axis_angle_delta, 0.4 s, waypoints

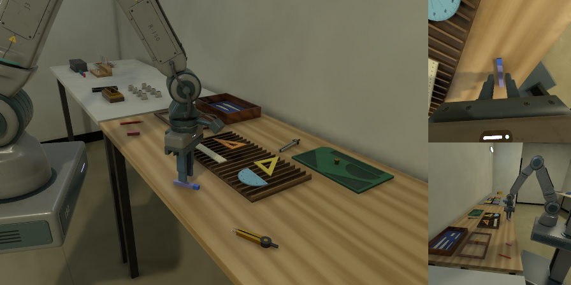R 435 17 35, -1 0 -100, -56 -83 1, 22. Base. Camera 366 -692 437, 18 90 -41, 98 -19 0

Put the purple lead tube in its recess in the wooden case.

position: 0.0 -0.1 -1.5; rotation: -0.02 0.06 -1.00 0.2
